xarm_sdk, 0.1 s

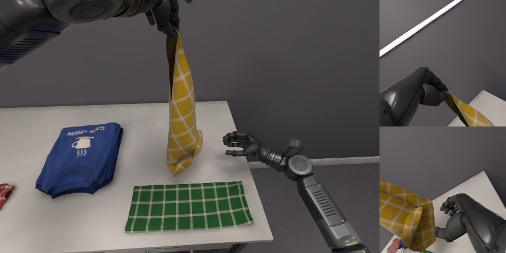R 458 -161 1000, 3 99 -14, 100 -3 0, 44, tips 15 17 124, 21 76 125, 4 76 125, -13 77 122, -28 79 109. L 472 10 1376, 54 -20 -82, -77 27 -58, 0, tips 14 -37 125, 20 -51 126, 4 -48 126, -12 -47 122, -27 -49 109. Base. Head -3 45. Camera 73 -5 1485, 71 -4 -70, -5 -100 0
right.set_servo_cartesian([458.5, -160.9, 1000.4, -179.7, -81.8, 87.7])
right.set_gripper_position(389)
right.move_thumb(14.6, 17.4, 124.2)
right.move_index(21.3, 76.2, 125.1)
right.move_middle(4.0, 76.4, 124.9)
right.move_ring(-12.7, 77.0, 121.8)
right.move_little(-27.7, 78.9, 109.5)
left.set_servo_cartesian([471.9, 10.1, 1376.3, -144.8, -0.2, -109.6])
left.set_gripper_position(0)
left.move_thumb(13.6, -36.9, 125.5)
left.move_index(20.1, -51.4, 125.9)
left.move_middle(4.5, -48.0, 126.0)
left.move_ring(-12.5, -46.9, 121.8)
left.move_little(-27.3, -48.7, 109.0)
base.move(0.0, 0.0, 0.0)
head.move(-2.9, 44.7)

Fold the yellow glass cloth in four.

right.set_servo_cartesian([458.4, -160.8, 1000.4, -179.6, -81.8, 87.7])
right.set_gripper_position(387)
right.move_thumb(14.8, 17.1, 124.2)
right.move_index(21.3, 76.0, 125.0)
right.move_middle(4.0, 76.5, 124.9)
right.move_ring(-12.7, 77.1, 121.8)
right.move_little(-27.7, 79.1, 109.5)
left.set_servo_cartesian([471.8, 10.1, 1376.4, -144.8, -0.2, -109.6])
left.move_thumb(17.2, -60.2, 116.8)
left.move_index(19.6, -39.6, 121.7)
left.move_middle(4.8, -41.6, 122.8)
left.move_ring(-12.5, -47.5, 121.8)
left.move_little(-27.2, -48.7, 109.0)
base.move(-0.1, 0.0, 0.0)
